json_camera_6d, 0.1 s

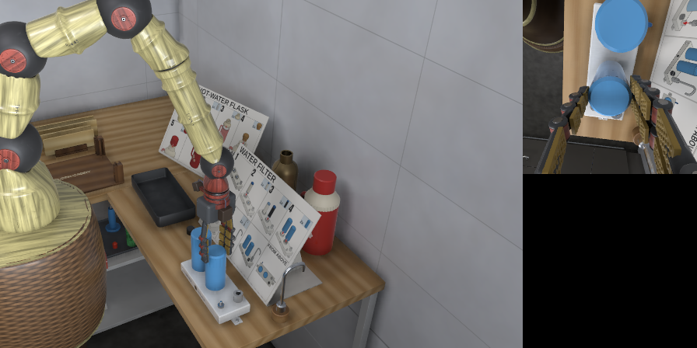R -123 204 1513, -6 84 54, 74 -33 59, 56. Camera 1156, 5 -84 -55
{"arm": {"position": [-0.123, 0.204, 1.513], "rotation": [-0.672, -0.436, 0.598, 0.738, -0.330, 0.589], "gripper": 0.056}}

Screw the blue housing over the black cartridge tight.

{"arm": {"position": [-0.124, 0.205, 1.513], "rotation": [-0.277, -0.539, 0.796, 0.959, -0.102, 0.264], "gripper": 0.044}}
